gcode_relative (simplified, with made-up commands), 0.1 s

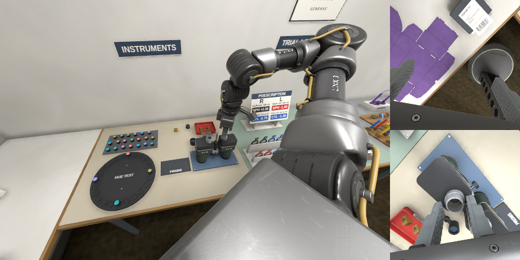R 349 -413 1046, 0 0 -100, -52 85 0, 33. L 371 529 1269, 0 0 -100, 0 -100 0, 110. Base. Head -39 44. Camera 114 -52 1463, 56 -45 -70, -63 -78 0

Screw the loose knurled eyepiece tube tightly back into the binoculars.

T1 G91 G1 X0.0 Y0.0 Z-0.5 A0.0 B0.0 C12.9 S32.6
